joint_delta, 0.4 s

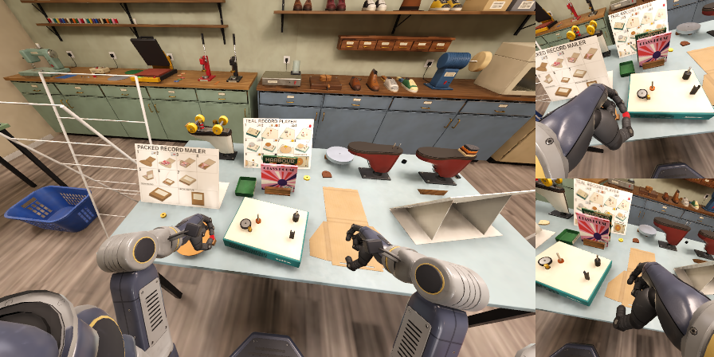R joints 2 -3 19 139 26 -98 12, 363 -194 241, 9 40 -91, 98 -21 0, 29, tips 16 17 107, 16 77 107, 6 43 74, -10 40 66, -21 39 59. L joints 37 -1 -17 138 23 -99 11, 367 197 237, 7 -39 -92, -98 -21 1, 2, tips 19 -34 106, 20 -58 108, 7 -45 63, -10 -43 56, -22 -42 50. Torso joints 691. Base. Camera 116 9 737, 72 6 -69, 8 -100 0

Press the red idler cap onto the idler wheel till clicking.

R502499502501503500498501t500500500i499500500m500500499r500500500l500500499 L499498499502499500500498t501493497i501508496m500500500r500500500l500500500 B522534479
